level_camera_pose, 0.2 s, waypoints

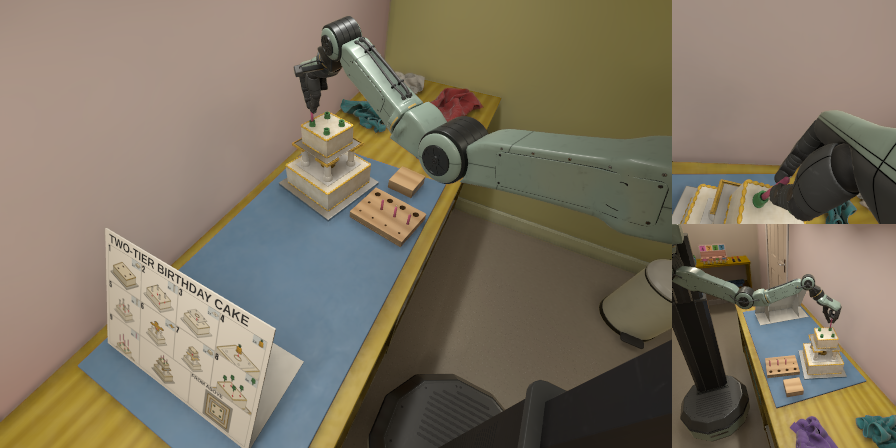R -72 472 866, -5 99 9, -43 -10 90, 0, tips 20 45 148, 22 67 150, 8 54 76, -14 52 68. Base. Camera 790, 0 75 66, 100 1 0
R482618466495599509457490590000t500500500i500500500m500500500r500500500 B500500500

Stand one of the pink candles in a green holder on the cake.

R482620466495599508457490590000t502511496i502488496m500500501
